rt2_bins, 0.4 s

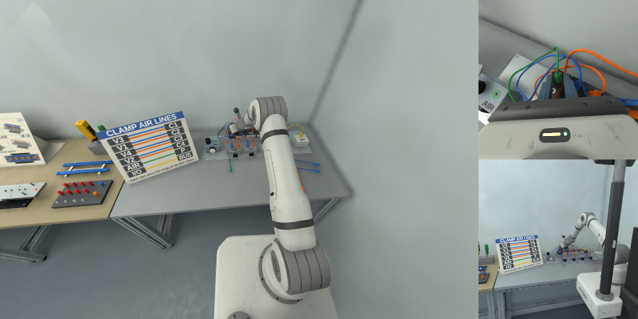R 835 162 86, 59 41 -70, 57 -82 1, 21. Base. Camera 1 147 755, 65 -3 -76, -4 -100 0

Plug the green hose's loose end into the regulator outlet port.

0 108 114 155 124 134 124 206 128 128 128
